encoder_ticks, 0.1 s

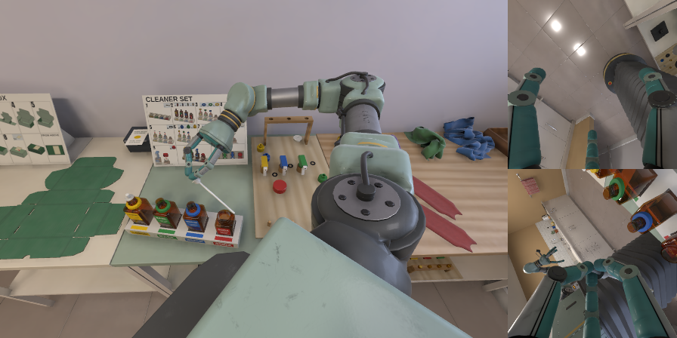R joints 76 77 -84 110 -52 67 -45, 399 -230 282, 1 89 -46, -80 -27 -54, 4, tips 0 -7 145, 10 5 146, -10 5 147. L joints 129 85 -103 124 -128 142 -74, 304 429 349, 0 0 -100, 50 -87 0, 142, tips 0 82 147, 71 -41 147, -71 -41 147. Torso joints 425. Base. Head -52 47. Camera 73 -63 660, 41 -53 -74, -79 -61 0
2911,2927,1090,3305,1451,2809,1533,4,0,-7,145,10,5,146,-10,5,147,3519,3020,882,3459,596,3669,1202,142,0,82,147,71,-41,147,-71,-41,147,425,0,0,2048,1456,2587

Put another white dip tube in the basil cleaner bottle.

2881,2814,1149,3203,1539,2804,1159,0,0,-3,143,0,3,142,-1,2,142,3519,3021,882,3459,597,3669,1202,142,0,82,147,71,-41,147,-71,-41,147,425,0,0,2048,1457,2587
